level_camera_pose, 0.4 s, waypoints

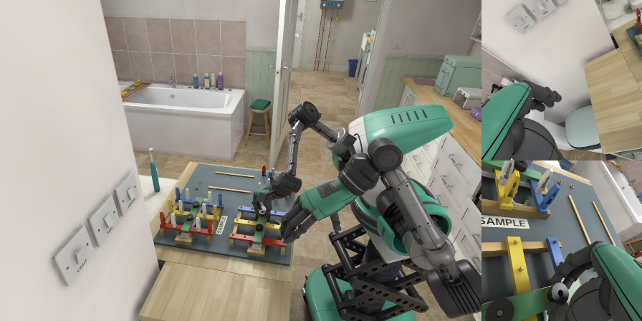R 85 758 836, 0 100 0, -59 0 80, 23, tips 14 26 124, 24 63 126, 6 65 125, -10 43 56, -22 42 51. L 157 467 464, 0 100 0, 100 0 9, 96, tips 15 12 123, 21 -106 124, 4 -106 125, -13 -107 122, -28 -104 102. Base. Camera 831, 0 53 85, 100 -1 0
R521689459500600500441500580023t500500500i500500500m500500500r500500500l500500500 L539617366500600500600500509096t500500500i500500500m500500500r500500500l500500500 B500500500

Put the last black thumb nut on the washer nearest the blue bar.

R522689459500600500406500533035t501496500i500509500m500506500r500497503l501497503
